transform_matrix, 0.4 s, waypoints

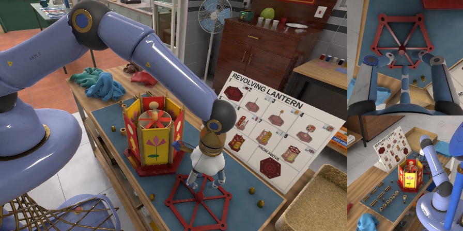R 458 -407 901, -1 1 -100, 100 1 -1, 34, tips 0 -25 147, 22 13 147, -21 12 147. Base. Camera 187 -594 1396, 49 61 -62, 80 -60 4
matrix: -0.007 1.000 -0.007 0.458 1.000 0.007 0.014 -0.407 0.014 -0.006 -1.000 0.901; gripper: 0.034; thumb: 0.000 -0.025 0.147; index: 0.022 0.013 0.147; middle: -0.021 0.012 0.147
base: 0.000 0.000 0.000

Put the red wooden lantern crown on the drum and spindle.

matrix: -0.002 1.000 -0.006 0.452 1.000 0.002 0.004 -0.415 0.004 -0.006 -1.000 0.887; middle: -0.021 0.013 0.147
